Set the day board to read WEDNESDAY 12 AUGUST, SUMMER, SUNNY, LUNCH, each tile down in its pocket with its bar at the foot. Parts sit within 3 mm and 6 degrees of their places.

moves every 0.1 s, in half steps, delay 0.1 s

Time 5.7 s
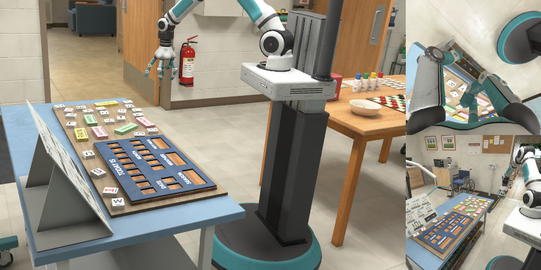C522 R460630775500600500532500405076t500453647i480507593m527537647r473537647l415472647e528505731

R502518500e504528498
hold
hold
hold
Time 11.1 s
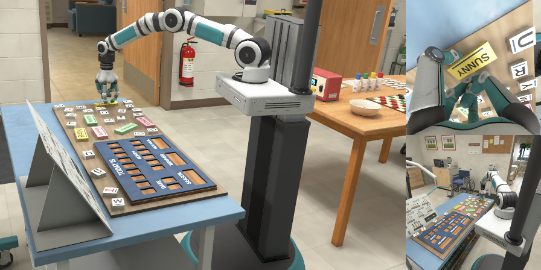C522 R394656746500600500558500418050t500453647i480507593m516521647r484521647l513504622e477551704

hold
R502508498
R504518498
R504522498
R502516500
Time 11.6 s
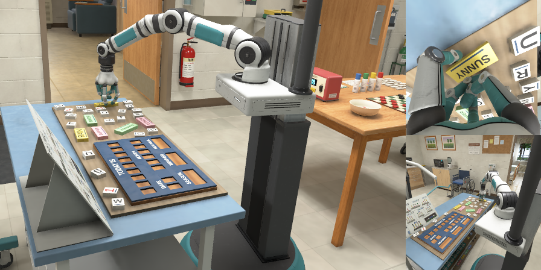C522 R394660746500600500558500418050t500453647i480507593m516521647r484521647l513504622e476553704

R502510500
hold
hold
hold
Rt500510500m497497500r503497500
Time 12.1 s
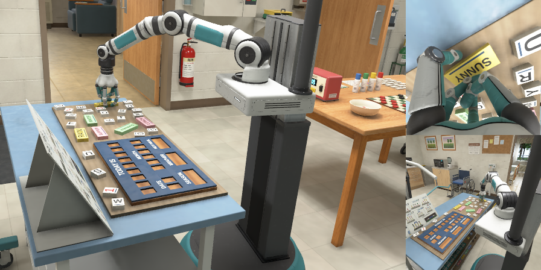C522 R394661746500600500558500418050t500453647i480507593m516521647r484521647l513504622e476554704

R502498498
Rm497497500r503497500
Rm498497500r502497500
Rt500503499m498496500r502496500
Rt500505498
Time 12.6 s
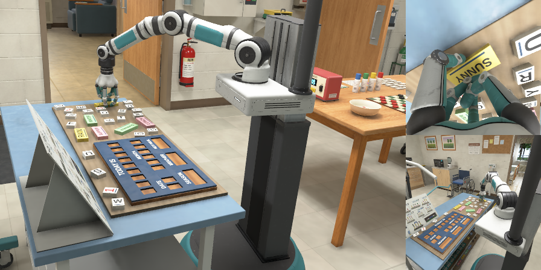C522 R394661746500600500558500418039t500462647i480507593m513518647r487518647l513504622e476554704

Rt500507497m498496500r502496500
Rt500508496
Rt500509496m497494499r502494499
Rt500509497m497492497r503492497
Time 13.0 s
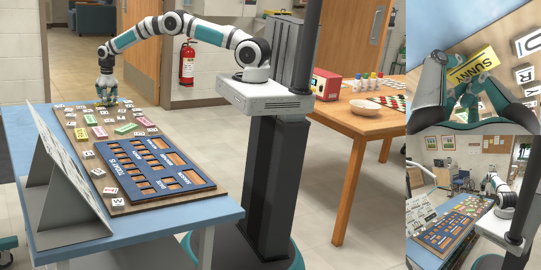C522 R394661746500600500558500418037t500464645i480507593m512518649r488518649l513504622e476554704

Rt500509498m497491496r503491496
hold
R502496500
R502488500
